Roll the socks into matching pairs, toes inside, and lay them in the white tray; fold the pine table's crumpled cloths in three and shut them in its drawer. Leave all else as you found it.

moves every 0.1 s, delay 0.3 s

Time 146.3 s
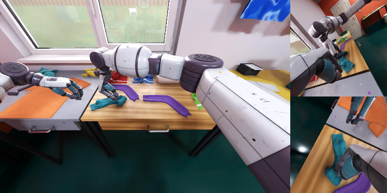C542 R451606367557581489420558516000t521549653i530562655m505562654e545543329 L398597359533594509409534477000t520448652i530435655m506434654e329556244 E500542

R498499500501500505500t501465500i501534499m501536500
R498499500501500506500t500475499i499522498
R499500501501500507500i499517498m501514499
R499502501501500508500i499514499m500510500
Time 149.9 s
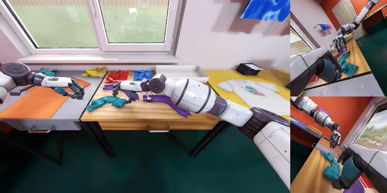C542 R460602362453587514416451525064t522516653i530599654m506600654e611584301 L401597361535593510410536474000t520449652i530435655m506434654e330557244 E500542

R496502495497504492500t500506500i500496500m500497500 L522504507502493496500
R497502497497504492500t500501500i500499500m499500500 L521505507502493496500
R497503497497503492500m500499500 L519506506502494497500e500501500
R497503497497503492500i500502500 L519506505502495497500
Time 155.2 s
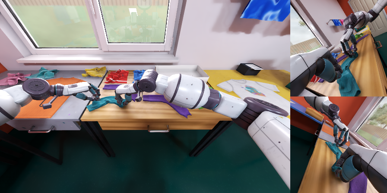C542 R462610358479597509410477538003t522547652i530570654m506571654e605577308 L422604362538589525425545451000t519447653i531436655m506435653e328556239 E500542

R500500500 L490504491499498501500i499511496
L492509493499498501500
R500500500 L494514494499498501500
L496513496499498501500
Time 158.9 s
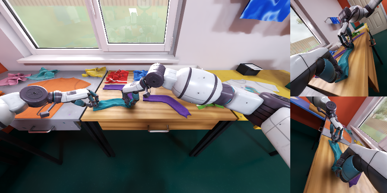C542 R475606355494600503408494539002t522547651i530570654m506569653e609567309 L421610355535591524424542450000t518448652i530440654m506436653e327554235 E500542

R493498503493500483500
R493500503493500483500e463477519
R493501503493500484500e462478517
R492502503493500484500
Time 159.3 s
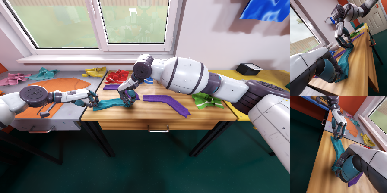C542 R473604355517598493410519538002t522547652i530570654m506569653e595558318 L421610355535591524424542450000t518448652i530440654m506436653e327554235 E500542

R491503503494499483500
R491504503494499483500
R491505503494500483500
R492505504494500485500
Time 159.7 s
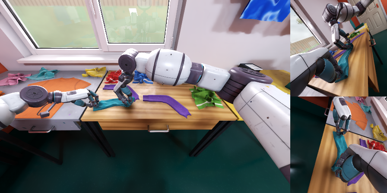C542 R472604356537592484416540536002t522547652i530570653m506569653e583552324 L421610355535591524424542450000t518448652i530440654m506436653e327554235 E500542

R492505503494500487500
R494505502496500489500
R495504502498500492500
R498502501499499496500
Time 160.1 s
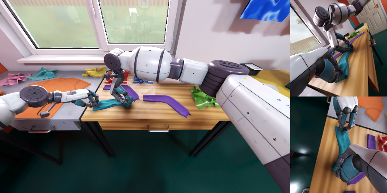C542 R469605357557579476428562531002t522547652i530569653m506569653e565548328 L421610355535591524424542450000t518448652i530440654m506436653e327554235 E500542

hold
R500500501500500500500
R500500501
hold
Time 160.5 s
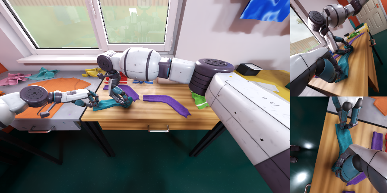C542 R468606357566570473436571527002t521547652i530569653m506569653e556547329 L422610355535591524424542450000t518448652i530440654m506436653e327554235 E500542

Rm500499500
R500499500501500503500t501503499i500498499m500501500
R501497500502500505500t500496501i500504501m500506501
R502496500503500509500t500492501i500508501m500508501e521499499
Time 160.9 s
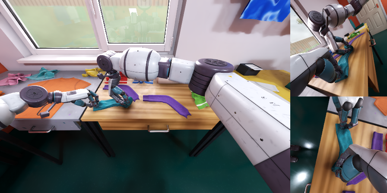C542 R468606358566570473436571527002t521547652i530569653m506569653e556547329 L421610355535591524424542450000t518448652i530440654m506436653e327554235 E500542

R502495500505500511500t500492502i500508501m500507501
R503495500506500514500
R503497500506500515500i500501500
R502499500506501516500
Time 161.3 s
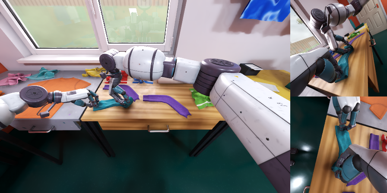C542 R468605357558578477428562530016t521540653i530576654m506576654e564546328 L421610355535591524424542450000t518448652i530440654m506436653e327554235 E500542

R500500501506501516500
R499501501506500516500
R499501501506500515500
R499501501506500515500e529515489
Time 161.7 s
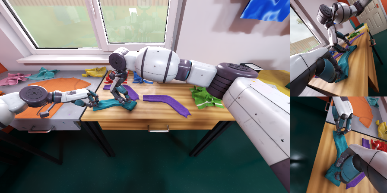C542 R467604358539591484416542536019t521538654i530578654m506578654e578551325 L421610355535591524424542450000t518448652i530440654m506436653e327554235 E500542

R499502501506500516500
R500502501506500516500
R500503501506500516500
R500504501506500514500
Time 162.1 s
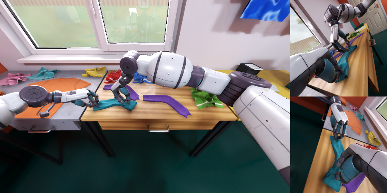C542 R466605358517598493409519538019t521538654i530577654m506578654e589558321 L421610355535591524424542450000t518448652i530440654m506436653e327554235 E500542

R500504501505500513500
R499504501504500510500
R500503501503500507500
R499502500502500504500
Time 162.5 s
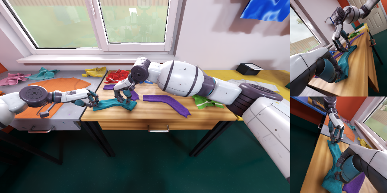C542 R465606359497600502408496539019t521538654i530577654m506578654e599567314 L421610355535591524424542450000t518448652i530440654m506436653e327554235 E500542

hold
hold
hold
hold
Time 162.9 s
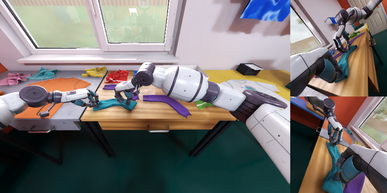C542 R464607359490599505408489539019t521538654i530577654m506578654e602571312 L421610355535591524424542450000t518448652i530440654m506436653e327554235 E500542

hold
hold
R500501501
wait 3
R501498500t500498499i500503500m500503500
R503495499499501500500t500494499i500507500m500506500
R506493498500502500500t500494500m500506500
R508492497500502500500e508492498
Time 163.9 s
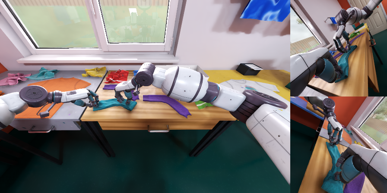C542 R464607359490599505408489539020t521538653i530578654m506578654e602571312 L421610355535591524424542450000t518448652i530440654m506436653e327554235 E500542

R510494496500502500500
R511496495500502500500t500499500m500501500
R514500493500502500500
R515500492500502501500
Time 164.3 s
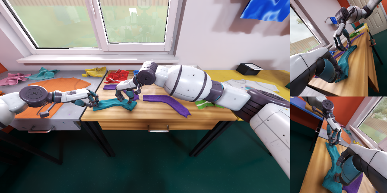C542 R467603358490599505410489541032t521532653i530584654m506584654e605568311 L421610355535591524424542450000t518448652i530440654m506436653e327554235 E500542

R516501492
R516501492500501501500
R514500493
R512501495500501500500
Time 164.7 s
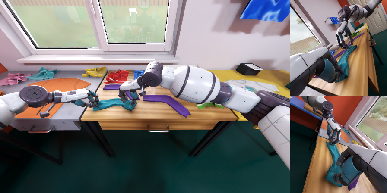C542 R474603354489599506411488544033t521532653i530584654m506585654e612569307 L421610355535591524424542450000t518448652i530440654m506436653e327554235 E500542

R509503497
R506507499
R504511500
R503514501
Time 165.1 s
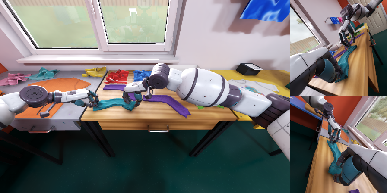C542 R479604352489599507411487545033t521531653i530584654m506585654e617569303 L421610355535591524424542450000t518448652i530440654m506436653e327554235 E500542

R502512501e502502498
R501509501
R500505501
hold
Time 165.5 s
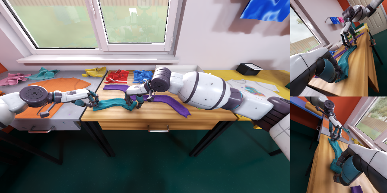C542 R480608352489599506411487544033t521531653i530584654m506585654e618571302 L421610355535591524424542450000t518448652i530440654m506436653e327554235 E500542

hold
R499500501501500502500t500502500i500499500m500499500
R498500502501500503500t500505500i500496500m500495500
R497501502501500503500t500505500i500496500
R497501502501500503500t500505500i500496500m500496500
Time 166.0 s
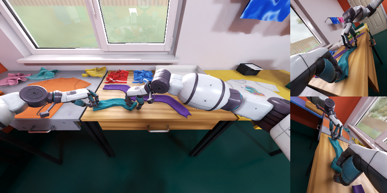C542 R480609352489599506411487544033t521532653i530584654m506585654e618572301 L421610355535591524424542450000t518448652i530440654m506436653e327554235 E500542

R497501502502500503500t500504500i500496500m500495500
R497501502502500503500t500504500i500496500
Rt500504500i500496500m500496500
R498501501501500502500t500504500i500496500m500496500
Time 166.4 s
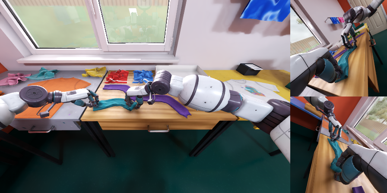C542 R479609353484598508412482544022t521537653i530580654m506579654e619574300 L422610355535591524424542450000t518448652i530440654m506436653e327554235 E500542

R498501501t500504500i500496500m500496500
R499501501500500502500t500504500i500496500m500496500
R499500501t500505500i500495500m500496500
Rt500505500i500495500m500496500
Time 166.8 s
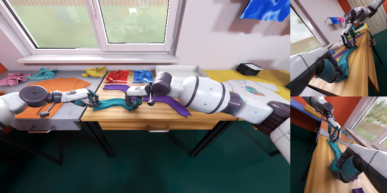C542 R478609353481598510413478544012t522542653i530574654m506574654e619575299 L422610355535591524424542450000t518448652i530440654m506436653e327554235 E500542

Rt500505500i500495500m500495500
Rt500505500i500495500m500495500
Rt500506500i500494500m500495500
Rt500507499i500493499m500495500
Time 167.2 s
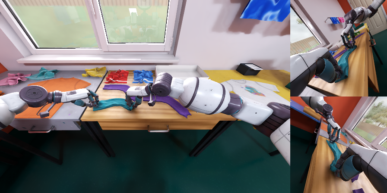C542 R477609353479597510413477544002t522547654i530569655m506569654e619575299 L421610355535591524424542450000t518448652i530440654m506436653e327554235 E500542

Ri500492498m500494499
Rt501518494i499488495m500495497
Rt503532487i498479491m501491494
Rt505542480i498472487m501488493
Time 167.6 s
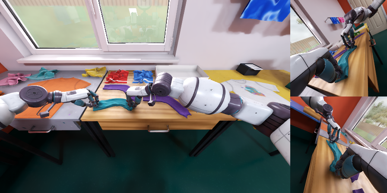C542 R477609354479597510413477544000t521548655i530567656m506565655e619575299 L421610355535591524424542450000t518448652i530440654m506436653e327554235 E500542

hold
hold
hold
hold
